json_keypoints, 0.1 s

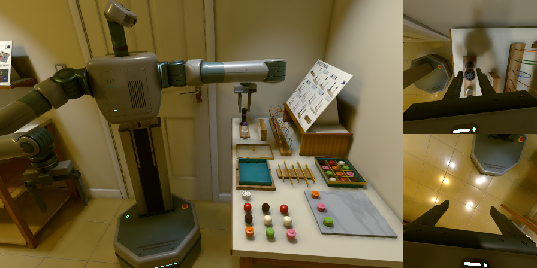R 465 -236 78, 0 0 -100, 0 100 0, 128. L -117 642 115, -1 0 -100, 17 99 0, 42. Base. Camera 1152 160 635, -88 14 -45, 18 98 -6
{"right": {"points": [465.3, -236.5, 198.3, 465.2, -310.1, 78.1, 465.2, -162.1, 78.5]}, "left": {"points": [-115.6, 641.6, 234.6, -111.3, 672.2, 114.6, -121.8, 611.4, 114.7]}, "base": [0.0, 0.0, 0.000]}

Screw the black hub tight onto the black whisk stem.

{"right": {"points": [465.1, -236.4, 198.3, 465.0, -310.0, 78.1, 465.1, -162.0, 78.6]}, "left": {"points": [-115.9, 640.7, 233.8, -114.9, 652.4, 113.8, -118.6, 631.0, 113.7]}}
